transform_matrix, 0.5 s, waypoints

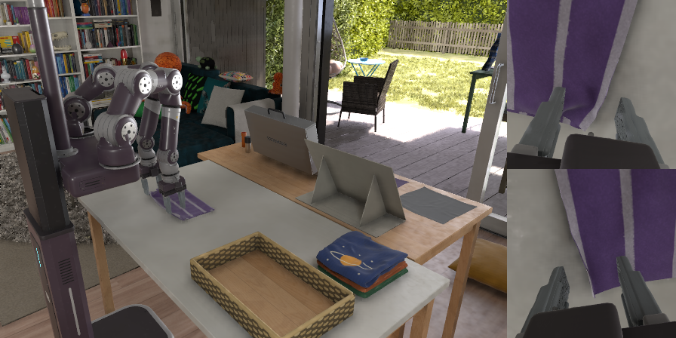R 288 -105 843, 7 0 -100, 100 0 7, 52. L 297 108 843, 6 1 -100, -100 0 -6, 54. Base. Camera -389 -1432 1602, 58 72 -38, 78 -63 0
right matrix: 0.004 0.998 0.067 0.288 1.000 -0.004 -0.004 -0.105 -0.004 0.067 -0.998 0.843; gripper: 0.052
left matrix: -0.003 -0.998 0.061 0.297 -1.000 0.003 0.011 0.108 -0.011 -0.061 -0.998 0.843; gripper: 0.054
base: 0.000 0.000 0.000

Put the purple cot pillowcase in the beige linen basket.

right matrix: 0.005 0.996 0.086 0.288 1.000 -0.005 0.002 -0.105 0.003 0.086 -0.996 0.813
left matrix: -0.002 -0.997 0.072 0.297 -1.000 0.003 0.010 0.109 -0.010 -0.072 -0.997 0.814
